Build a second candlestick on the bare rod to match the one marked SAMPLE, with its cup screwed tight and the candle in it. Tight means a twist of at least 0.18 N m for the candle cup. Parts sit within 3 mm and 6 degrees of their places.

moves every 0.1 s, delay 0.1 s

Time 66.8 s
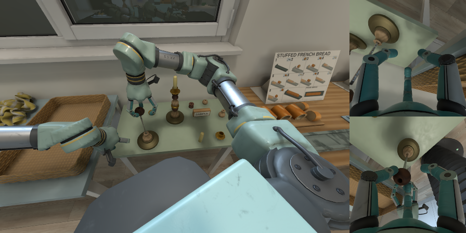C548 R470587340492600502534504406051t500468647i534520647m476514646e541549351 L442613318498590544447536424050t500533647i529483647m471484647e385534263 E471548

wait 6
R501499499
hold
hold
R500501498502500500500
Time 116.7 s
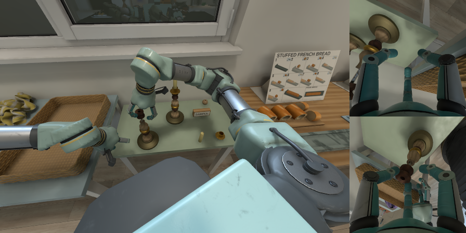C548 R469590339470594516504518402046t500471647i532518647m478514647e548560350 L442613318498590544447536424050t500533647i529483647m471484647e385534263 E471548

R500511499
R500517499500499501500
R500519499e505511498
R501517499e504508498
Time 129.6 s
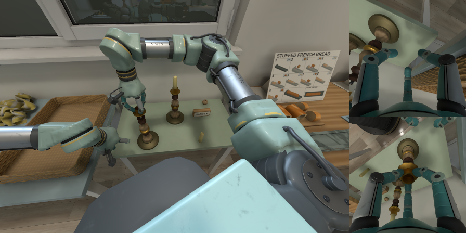C548 R466586340500600500442500582023t500482646i518510646m483511646e536534349 L442614318498590544447536423050t500533647i529483647m471484647e385534263 E471548

R501501499
hold
hold
hold
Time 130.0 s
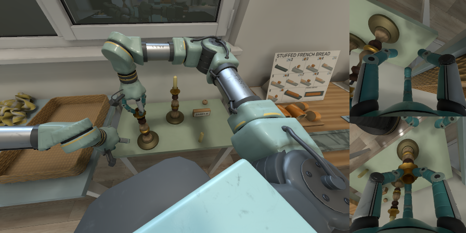C548 R466587340500600500442500581023t500482646i518510646m483511646e536534349 L442614318498590544447536424050t500533647i529483647m471484647e385534263 E471548

R500500499500501500500
R500502499501501499500
R500503499
R501503499
R501501499500500500500
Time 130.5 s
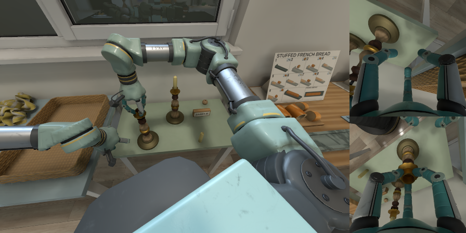C548 R466588340500600501443500582023t500482646i518510646m483511646e536535349 L442614318498590544447536424050t500533647i529483647m471484647e385534263 E471548

hold
hold
R501501499
R501503499
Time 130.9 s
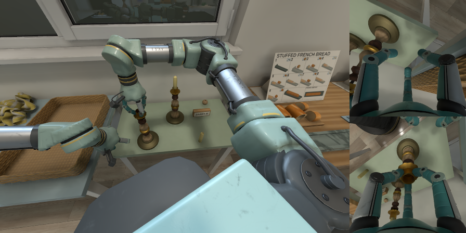C548 R466589340500600500443500582023t500482646i518510646m483511646e536535349 L442614318498590544447536424050t500533647i529483647m471484647e385534263 E471548

R501503499
R501501499500504500500
R500501499500524500500
R500500499500547500500i463478468m537476467e496514501
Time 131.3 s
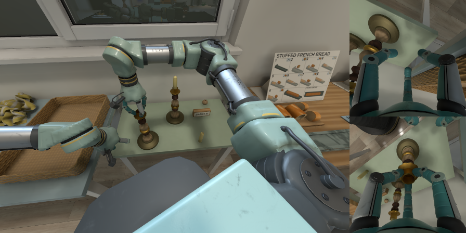C548 R466590340500600500450500587023t500482646i518509646m483512645e536536349 L442614318498590544447536424050t500533647i529483647m471484647e385534263 E471548

R500500499500563500500
R500500499500569500500
R500500499500570500500
R500500500500570500500e496521501
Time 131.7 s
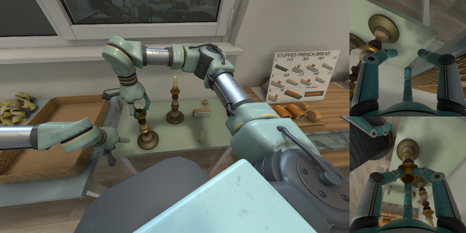C548 R466589340500600500529500596023t500482646i518509646m483511645e535541349 L442613318498590544447536424050t500533647i529483647m471484647e385534263 E471548

R500500500499570500500
R500500500499570500500
R501500500500570500500
R501500500500569499500e494519499
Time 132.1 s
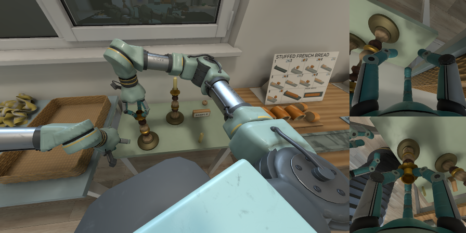C548 R466591341500600499592501539023t500482646i518509646m483511645e533549350 L442615318498590544447536424050t500533647i529483647m471484647e385535263 E471548

R501500500500568499500
R501500500500567500500
R501500500500566500500e497508499
R501500500500566500500e501502500
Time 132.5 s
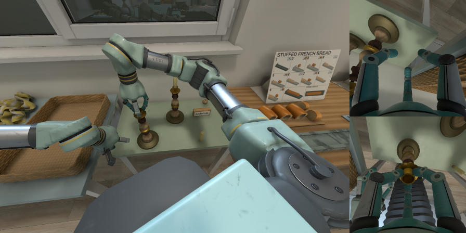C548 R466589341499600499590500456023t500482646i518509646m483511645e532553349 L442612318498590544447536424050t500533647i529483647m471484647e385533263 E471548

R501500500499566500500
R502500499499566500500e501503500
R502500499499566500500e500500500
R502500499500566499500i462479468
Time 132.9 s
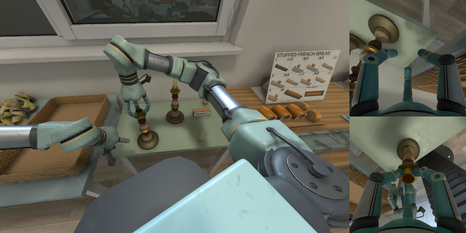C548 R466590341499600499528500404023t500482646i518509646m483511645e533553349 L442613318498590544447536424050t500533647i529483647m471484647e385534263 E471548

R502500499500566500500e500501500
R501500499500566500500e500500500
R501500499499566500500
R501500499499566500500e500500500
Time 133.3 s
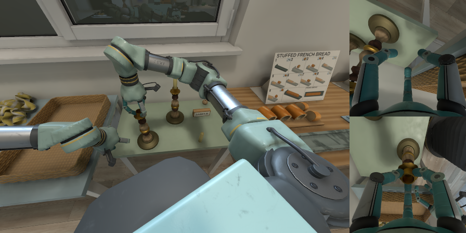C548 R466590341499600500448500414023t500482646i517510646m482511645e533553349 L442613318498590544447536424050t500533647i529483647m471484647e385534263 E471548

R501500499499566500500
R501499498500566500500e500499500
R501499498500566500500e500499500
R501499498500566500500
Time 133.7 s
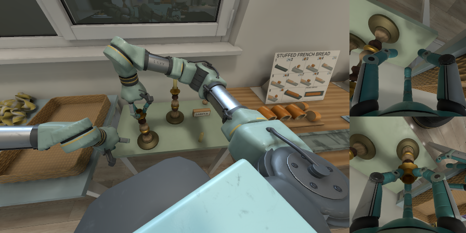C548 R467590341500600501402500481023t500482646i517510646m482511645e532553349 L442613318498590544447536424050t500533647i529483647m471484647e385534263 E471548

R501499499500563500500
R501499499500555500500e497507499
R501499499500543500500
R501499499500526500500
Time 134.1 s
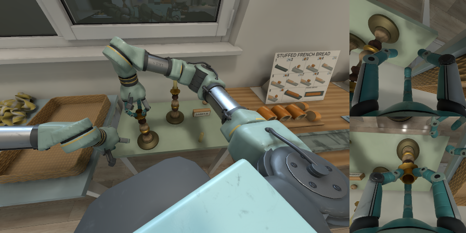C548 R467590340501600500413500549023t500482646i518510646m483511645e532555349 L442613318498590544447536424050t500533647i529483647m471484647e385534263 E471548

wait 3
Rt500521489i473485482m526482482
Rt500505498i493496497m507495497
Rt500499500i501500500m499500500
Rt500498500i502501500m498501500
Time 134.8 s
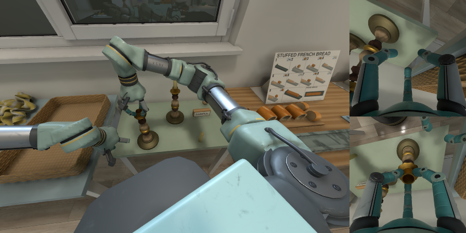C548 R467589340501600500418500557027t500480646i519511646m481512646e531555349 L442613318498590544447536424050t500533647i529483647m471484647e385534263 E471548

Rt500497500i502501500m498501500
Rt500494500i504502500m496502500
Rt500492500i505503500m494503500
Ri505503500m495502500
Ri502502500m498501500
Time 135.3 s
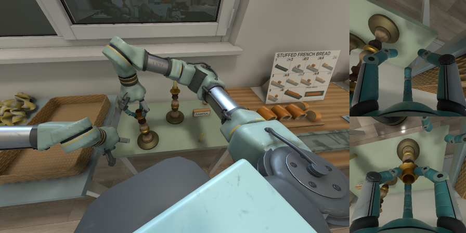C548 R467590340501600500418500557038t500473646i524513646m476514646e531555349 L442613318498590544447536424050t500533647i529483647m471484647e385534263 E471548

hold
hold
R500498499
R500497499500493500500
R500497499500472501500
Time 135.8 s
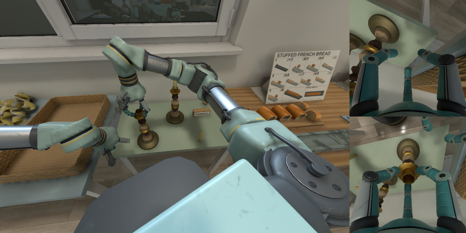C548 R466589340501600500417500555042t500471646i525515646m475515646e531555349 L442613318498590544447536424050t500533647i529483647m471484647e385534263 E471548

R501497500500451501500e505483502
R501498500500438500500
R501498500500435500500
R500499499500434500500
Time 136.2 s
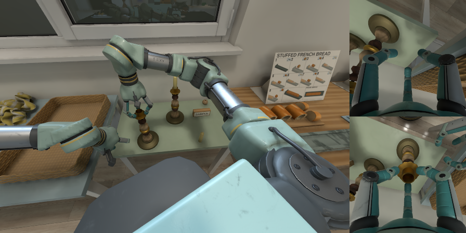C548 R466589341500600500401500490042t500471646i525515646m475515646e533549349 L442613318498590544447536424050t500533647i529483647m471484647e385534263 E471548

R500499499500434500500
R500498499500434500500m499500500
R500498499500434500500
R501498499500434500500
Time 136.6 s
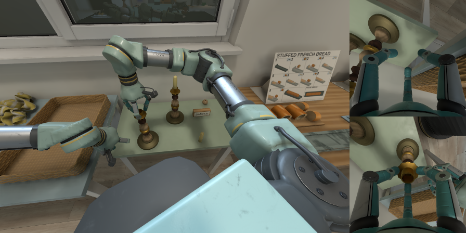C548 R466589341500600500441500419042t500471646i525515646m475515646e535542349 L442613318498590544447536424050t500533647i529483647m471484647e385534263 E471548

R501499499500434500500
R501499499500433500500
R500499499500433500500
R500498499500434501500
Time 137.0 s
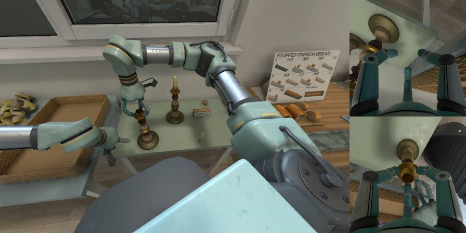C548 R466589341500600500521500402042t500471646i525515646m475515646e536536349 L442613318498590544447536424050t500533647i529483647m471484647e385534263 E471548

R501498499500434501500
R501499499500434500500
R501499499501433500500
R500499499500433500500e498492498
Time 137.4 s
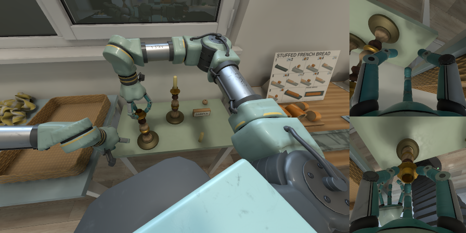C548 R466589341500600500586500450042t500471646i525515646m474515646e536531348 L442613318498590544447536424050t500533647i529483647m471484647e385534263 E471548

R501498499500434501500
R501499499500434500500
R501498499501434501500
R500498499500433500500
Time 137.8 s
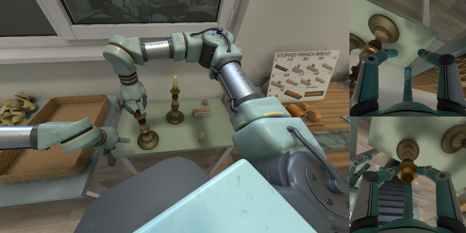C548 R466589341500600500595500531042t500471646i525515646m475515646e536527347 L442613318498590544447536424050t500533647i529483647m471484647e385534263 E471548

R500499498500433500500
R501499499500434500500
R501500499500437501500
R501499499500445501500
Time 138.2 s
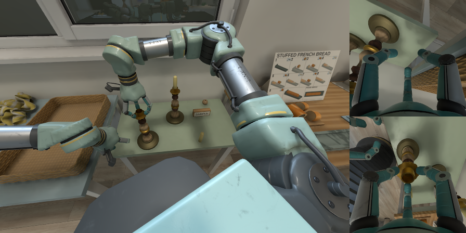C548 R466589341500600500542500591042t500471646i525515646m475515646e536524346 L442613318498590544447536424050t500533647i529483647m471484647e385534263 E471548

R501500499500457500500
R501499499500475500500
hold
hold
